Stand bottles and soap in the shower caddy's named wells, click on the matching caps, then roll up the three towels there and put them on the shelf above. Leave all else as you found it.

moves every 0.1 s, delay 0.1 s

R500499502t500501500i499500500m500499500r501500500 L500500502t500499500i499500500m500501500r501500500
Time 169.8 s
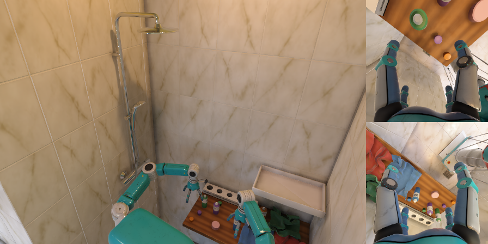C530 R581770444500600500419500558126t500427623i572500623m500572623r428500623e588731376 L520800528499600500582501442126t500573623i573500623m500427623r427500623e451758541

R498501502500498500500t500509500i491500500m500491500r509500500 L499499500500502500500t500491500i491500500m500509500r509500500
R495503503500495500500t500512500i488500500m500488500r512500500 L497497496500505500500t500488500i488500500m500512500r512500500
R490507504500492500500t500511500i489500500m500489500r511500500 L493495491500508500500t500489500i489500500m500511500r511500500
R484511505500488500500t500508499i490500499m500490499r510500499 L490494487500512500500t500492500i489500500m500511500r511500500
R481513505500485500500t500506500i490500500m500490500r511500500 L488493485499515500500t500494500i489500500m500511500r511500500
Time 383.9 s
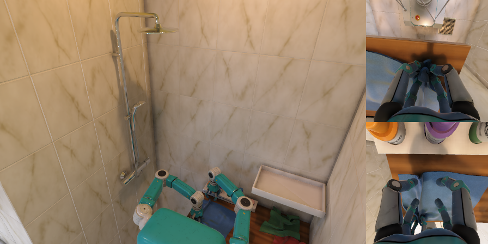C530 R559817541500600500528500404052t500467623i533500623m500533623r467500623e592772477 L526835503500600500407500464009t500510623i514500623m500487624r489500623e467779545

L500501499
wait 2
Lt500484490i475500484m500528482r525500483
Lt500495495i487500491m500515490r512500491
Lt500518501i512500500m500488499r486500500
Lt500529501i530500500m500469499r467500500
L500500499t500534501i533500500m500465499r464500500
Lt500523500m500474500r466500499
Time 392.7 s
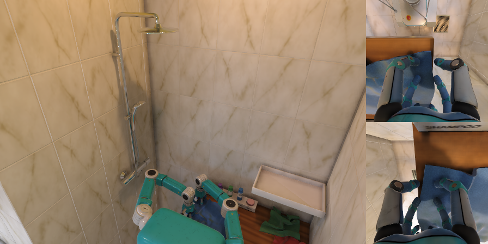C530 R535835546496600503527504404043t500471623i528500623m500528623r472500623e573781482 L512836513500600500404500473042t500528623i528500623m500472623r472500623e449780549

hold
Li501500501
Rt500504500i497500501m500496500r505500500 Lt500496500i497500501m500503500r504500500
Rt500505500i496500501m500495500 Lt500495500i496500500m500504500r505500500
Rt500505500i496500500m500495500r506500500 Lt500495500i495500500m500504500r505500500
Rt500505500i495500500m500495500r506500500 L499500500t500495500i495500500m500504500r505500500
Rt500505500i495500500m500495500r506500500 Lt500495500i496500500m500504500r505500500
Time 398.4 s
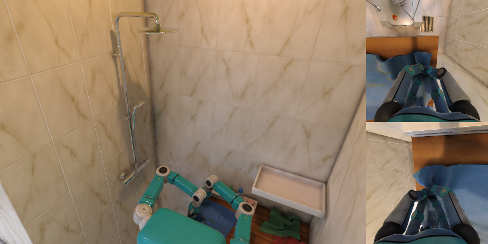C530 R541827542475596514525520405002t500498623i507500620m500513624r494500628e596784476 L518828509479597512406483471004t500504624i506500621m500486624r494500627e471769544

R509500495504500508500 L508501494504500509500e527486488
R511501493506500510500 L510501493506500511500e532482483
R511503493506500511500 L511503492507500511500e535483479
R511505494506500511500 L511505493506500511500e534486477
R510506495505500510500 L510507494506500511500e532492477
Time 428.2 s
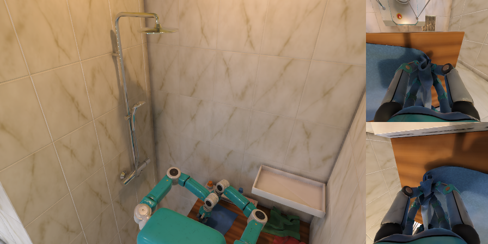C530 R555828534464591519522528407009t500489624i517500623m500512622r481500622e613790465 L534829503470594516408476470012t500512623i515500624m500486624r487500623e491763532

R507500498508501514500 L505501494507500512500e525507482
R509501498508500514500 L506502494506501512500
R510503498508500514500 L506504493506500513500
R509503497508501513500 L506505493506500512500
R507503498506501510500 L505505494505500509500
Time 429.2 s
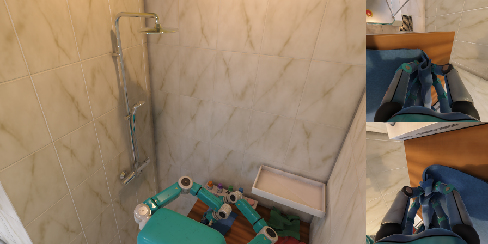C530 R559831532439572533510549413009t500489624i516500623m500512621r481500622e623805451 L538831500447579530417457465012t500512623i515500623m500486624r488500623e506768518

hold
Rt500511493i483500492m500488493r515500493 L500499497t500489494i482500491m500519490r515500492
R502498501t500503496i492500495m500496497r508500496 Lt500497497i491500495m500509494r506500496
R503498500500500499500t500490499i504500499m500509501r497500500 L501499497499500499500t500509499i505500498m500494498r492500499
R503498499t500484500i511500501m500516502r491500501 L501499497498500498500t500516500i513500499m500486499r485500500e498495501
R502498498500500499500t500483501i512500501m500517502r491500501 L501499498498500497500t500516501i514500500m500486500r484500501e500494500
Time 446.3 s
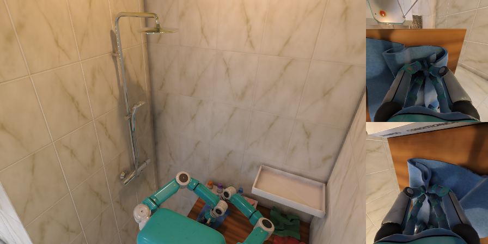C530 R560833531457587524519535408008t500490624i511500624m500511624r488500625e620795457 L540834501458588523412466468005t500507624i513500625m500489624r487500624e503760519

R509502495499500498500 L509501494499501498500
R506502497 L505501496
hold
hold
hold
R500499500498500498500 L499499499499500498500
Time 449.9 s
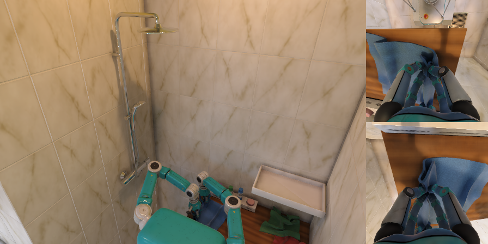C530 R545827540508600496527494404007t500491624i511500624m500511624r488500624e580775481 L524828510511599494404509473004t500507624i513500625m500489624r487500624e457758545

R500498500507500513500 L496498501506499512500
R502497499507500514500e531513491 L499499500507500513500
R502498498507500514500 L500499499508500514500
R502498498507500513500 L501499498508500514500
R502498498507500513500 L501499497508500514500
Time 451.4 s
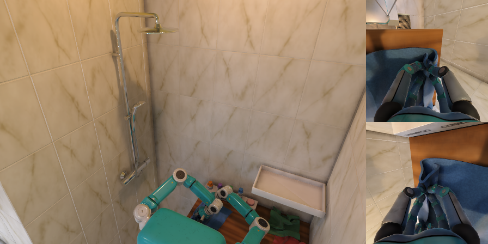C530 R549831537447579530514543411007t500490624i510500624m500511624r488500624e615799461 L527832508447580529417457466004t500507624i513500625m500490623r487500624e499758524

R502501499500500501500 L501501498
R501500499 L500500499500500500500
hold
hold
Rt500515492i481500489m500481489r520500488 Li480500488m500517490r520500489
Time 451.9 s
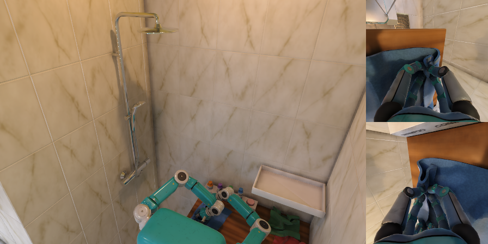C530 R550832537446578530514543411007t500490624i510500624m500511624r488500624e616800460 L528833508447579530417457465004t500507624i513500625m500490623r487500624e499759523

R501499499500500499500t500508495i488500493m500488493r513500492 L500498499t500492495i487500492m500510494r513500493
R501498499t500496498i502500498m500502498r499500497 L501498498499500499500t500506498i500500497m500497498r500500497
R501497499499500498500t500488499i511500500m500511499r490500499 L501497498t500515499i509500499m500488500r491500499
R501497499t500487499i513500500m500513499r489500499 L500497499499500499500t500516499i510500499m500487500r489500499
R500497499t500489500i512500500m500512500r489500500 L500497499500500498500t500514499i510500499m500488501r489500500
R500498498500500499500t500496500i506500500m500506500r494500500 L501498499t500505500i505500500m500495501r495500500
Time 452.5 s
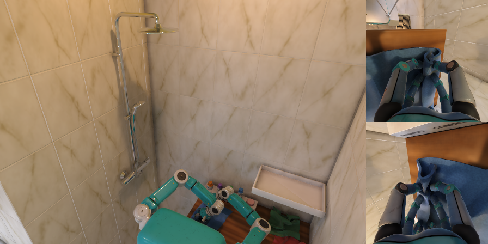C530 R551831537447580529515542411031t500477623i522500623m500522623r478500623e616799460 L528832507448580529416458466032t500524623i522500623m500478623r478500623e499758524

Ri502500500m500501500r498500500 L501498499500500499500t500500501i501500500
R500498499t500501500
Rr501500500 Lt500498500r501500500
hold
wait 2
R501495499498500497500t500491500i508500500m500509500r491500500 L501495498498500498500t500509500i509500500m500492500r491500500
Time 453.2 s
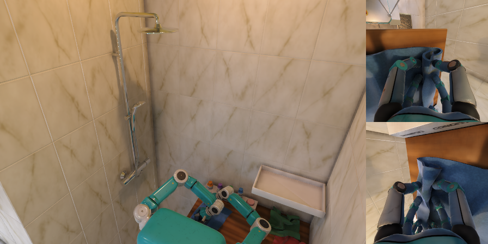C530 R551831536448580529515542411033t500477623i524500623m500523623r477500623e616799461 L529832507449581529416459466033t500523623i523500623m500476623r477500623e499758524

R502491498497500494500t500489500i511500500m500511500r489500500 L503491497497500495500t500511500i511500500m500489500r489500500
R503487498496500491500 L504486496496500491500
R504485497494500489500 L504483495494500489500
R501486499493500488500 L501486497493500488500t500502500
R498490500493500487500 L498491499493500487500
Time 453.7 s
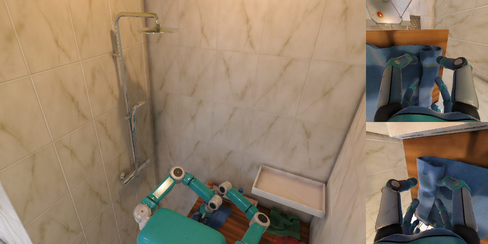C530 R553825536464591520522529407055t500466623i534500623m500534623r466500623e613788466 L531826506465592520409472470055t500534623i534500623m500466623r466500623e492754529

R496494501493500487500 L497494501493500487500
R496495502494500487500 L496494501493500488500
R495496502494500487500 L495495501494500488500
R495496502493500487500 L495496501494500488500e472497514
R494496502493500488500 L495496501493500487500
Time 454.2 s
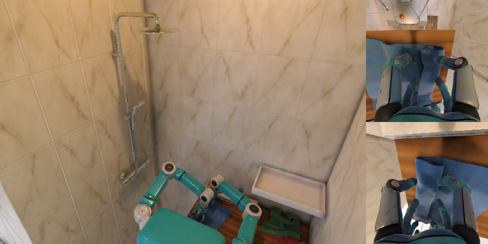C530 R551823537485598508526512404055t500466623i535500623m500534623r466500623e601779474 L529824506485598509405488472055t500535623i534500623m500466623r466500623e478753537

R494496502494500488500 L494496502493500487500
R494497502494500487500 L494496502493500488500
R495497503494500487500 L495496502493500489500
R496497502495500490500 L496496501495500491500
R497497501497500493500 L497497500497500493500
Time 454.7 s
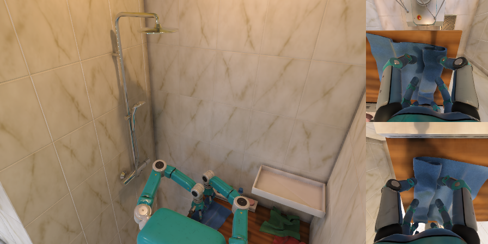C530 R549822538506600496527495404055t500466623i535500623m500534623r466500623e585773480 L527823507506600497404505472055t500535623i534500623m500466623r466500623e462755543

L498498499
R499498499 L499499499499500499500
R500498499500500500500
hold
R499499499t500503500i497500500m500498500r502500500 L499499500t500497500i498500500m500503500r502500500
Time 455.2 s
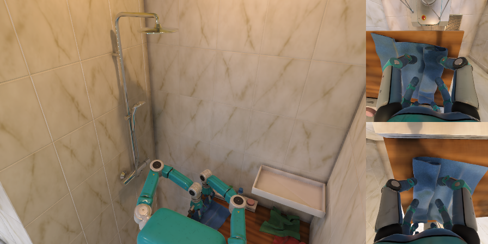C530 R549822538509600495526493404055t500466623i535500623m500534623r466500623e583772480 L527823507509599495404507472055t500534623i534500623m500466623r466500623e460756544

R498501500t500504499i495500499m500495499r505500499 L498500501t500496499i495500499m500506498r505500499
R497504501499500499500t500502500i498500500m500498500r502500500 L496503502500500499500t500498500i498500500m500502500r502500500
R495506503499500498500t500504499i495500499m500495499r505500499 L493506504499500498500t500496499i495500499m500506499r505500499
R493508504499500497500t500500501i500500501m500501501r499500501 L490508506499500498500t500500501i500500501m500499501r499500501
R492509504499500497500m500501501 L489508506499500498500r499500501
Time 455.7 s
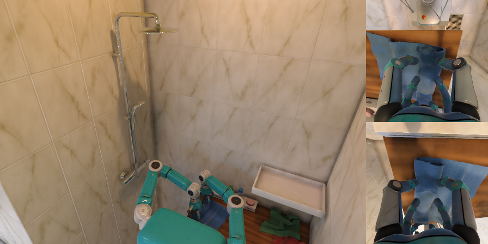C530 R547825539511599494526491404046t500470623i530500623m500530622r470500623e578773481 L524826509511599494404509472046t500530623i530500622m500471623r470500622e456758545

R493510503499500497500 L490508506499500497500i502500501
R494510503499500498500t500499500i501500500r499500500 L490509506499500497500t500501500i501500500
R495510502499500498500e487511501 L491510505499500498500
R498511501 L495512503499500499500
R500511500 L499513501
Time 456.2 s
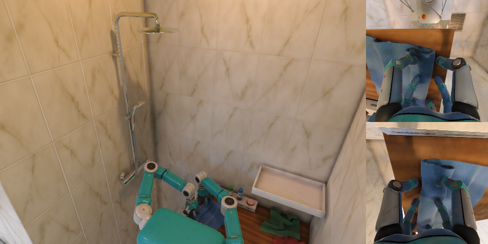C530 R545831541515599491526488404050t500468623i532500623m500532623r468500623e571778482 L520832512515598492405512472050t500532623i532500623m500469623r468500623e449763547

R501509499 L500510499
R500506498 L500506498
L500503499
R500500499
L500500499
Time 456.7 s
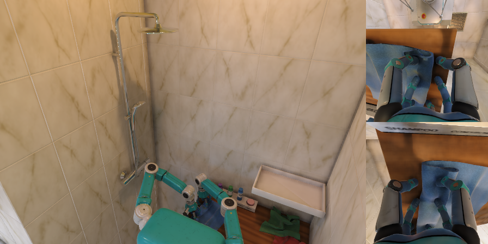C530 R545834541515599492526488404050t500468623i532500623m500531623r468500623e571779482 L520835512515598491405513472050t500532623i531500623m500469623r468500623e449765548

Lm500499500
Rt500505500i496500500m500496500r504500500 Lt500495500i497500501m500504500r505500500
Rt500506500i495500500m500495500r505500500 Li496500501m500505500
Rt500506500i495500500m500495500r505500500 Lt500494500i495500500m500505500r505500500
Rt500506500i495500500m500495500r505500500 Lt500494500i494500500m500506500r505500500
R499499500t500506500i494500500m500495500r505500500 Lt500494500i494500500m500506500r505500500
Rt500506500i494500500m500494500r505500500 Lt500494500i494500500m500506500r505500500
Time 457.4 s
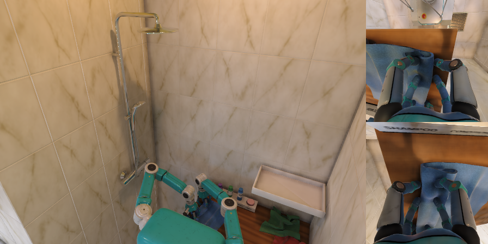C530 R545834541515598492526488404038t500476623i528500624m500528624r474500623e571779482 L520835512516598491405513472039t500524623i528500624m500472624r475500623e449765548

Rt500506500i494500500m500494500r505500500 Lt500494500i493500500m500507500r506500500
Rt500506500i493500500m500493500r506500500 Lt500494500i493500499m500508499r506500500
Rt500506500i493500499m500492499r506500500 Lt500494500i493500499m500509499r506500500
Rt500506500i492500499m500491499r506500500 Lt500494500i492500499m500509499r506500500
Rt500506500i492500499m500496499r506500500 Lt500494499i495500499m500504498r506500499
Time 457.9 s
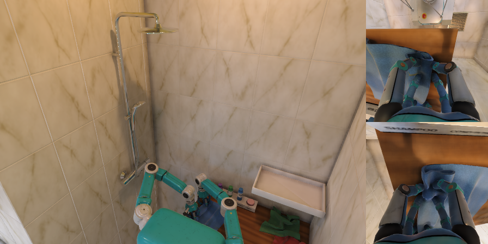C530 R545834541515598491526488404024t500486624i523500624m500524625r481500624e571779482 L521835512516598491405513472025t500515624i524500624m500476625r482500624e449765548

Rt500506499i492500499m500496498r507500499 L499501500t500494499i498500499m500503498r507500499
Rt500507499i497500499r508500499 Lt500494499r507500499
Rt500507499r508500499 Lt500495500
Rt500507499r506500499 Lt500494500r507500499
Rt500508499m500497499r503500498 Lt500494499r504500499
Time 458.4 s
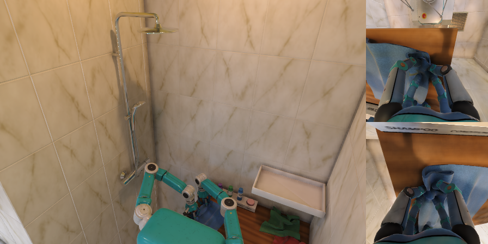C530 R545834541515598491526488404018t500492625i523500625m500524624r485500625e571779482 L521835512516598492405513472019t500509624i524500624m500476624r486500625e449765548

Rt500508499i496500498 Lt500493499r503500499
Rt500508498 Lr505500498
Rt500506496i489500496m500490497r511500496 Lt500493496i491500497m500510497r511500495
Rt500508494i483500493m500484494r516500493 Lt500489493i484500494m500517493r518500491
Rt500511492i478500490m500479490r520500490 Lt500487491i480500491m500521491r522500488
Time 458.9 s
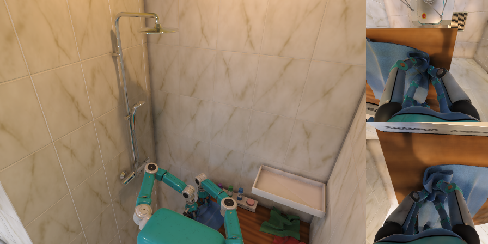C530 R545834541515598492526488404011t500499623i521500624m500523624r489500623e571779482 L521835512516598492405513472013t500504624i522500623m500478624r488500624e449765548

Ri480500491 Lm500517492r518500489
Rr516500491 Lt500491494i485500493r517500490
Rt500509494m500482492
L498500500
R499500500
hold
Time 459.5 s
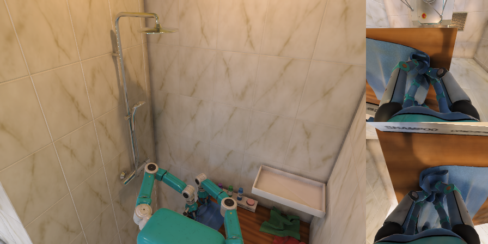C530 R545834541515598491526488404007t500500622i518500623m500520623r492500622e571779482 L520835512516598492405513472006t500501622i518500622m500482622r491500623e449765548

hold
hold
R499499500
hold
L498500500
hold
hold
hold
R499499500
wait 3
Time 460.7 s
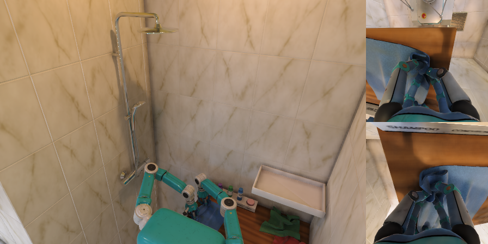C530 R544834541515599492526488404007t500500622i518500623m500520623r492500622e571779482 L520835512516598492405513472005t500501622i518500622m500482622r491500623e449765548

R500497499501500502500 L499497499501500502500
R501494499502500505500 L500494499503500505500
R503490498504500508500 L502490497505500508500e520486496
R504487497506500511500 L504487496506500510500e527481493
R506487495507500513500 L505487494506500512500
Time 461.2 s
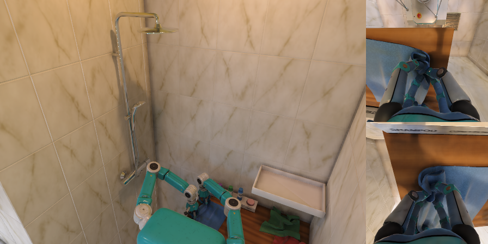C530 R545830540504600497527496404006t500500622i517500623m500520623r492500622e581779481 L521831512505600498404505472005t500501622i517500622m500483622r492500623e456759546

R508489494507500513500 L507489493507500514500
R509490493507500514500 L509491493508500514500
R510491492507500514500 L510493491508500514500
R511493491508500514500 L510494491508500514500
R511495491508500514500 L511496491508500514500
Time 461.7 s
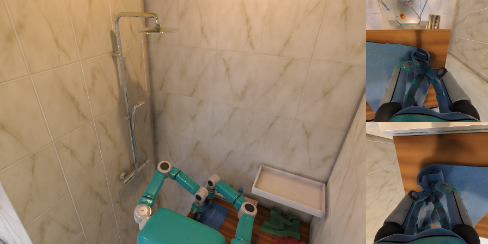C530 R549826537479597512525517405006t500500622i517500623m500519623r492500622e602783473 L525827509480597512405484472004t500501622i516500621m500483622r492500623e477754538

R512498491507500515500 L511499490507500514500
R512500491507500514500 L511501490507500514500
R512502491507500513500 L511502491507500513500
R511502492507500513500 L511503491507500512500
R510505492506500512500 L510506491507500511500
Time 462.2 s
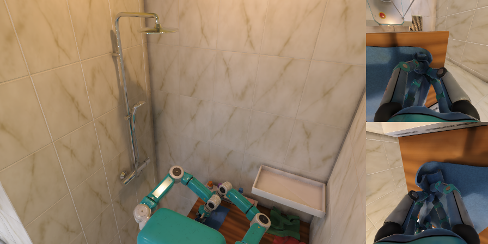C530 R556827532454585526518537409006t500500622i517500623m500519623r492500622e617794461 L531828504455586525413463468004t500502622i516500621m500484621r492500623e496756526

R509506493505500510500 L509507492506500510500
R507505495504500507500 L506506494504500507500
R505503496503500505500m500484492 L504504496503500505500
R502501498
Ri484500492 L500500498
